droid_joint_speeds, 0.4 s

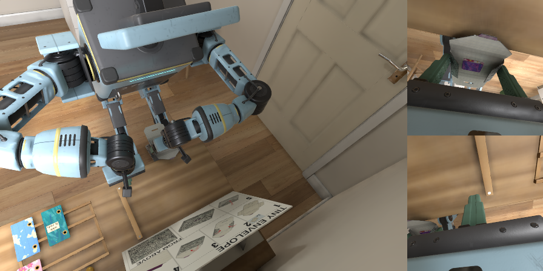R joints 143 49 -108 122 -83 80 -108, 445 -207 50, 0 0 -100, -1 -100 0, 0. L joints 124 10 -96 104 -71 83 -89, 349 -26 11, -38 0 -93, -1 -100 1, 90. Torso joints 270. Base. Camera 773 -260 839, -40 40 -83, 50 85 17

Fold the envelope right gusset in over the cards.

[-0.04, 0.09, 0.04, 0.01, 0.02, -0.13, -0.07, 1.00, 0.14, 0.21, 0.02, 0.06, 0.10, -0.24, 0.64, 0.23, -0.002, 0.000, 0.000, 0.000]
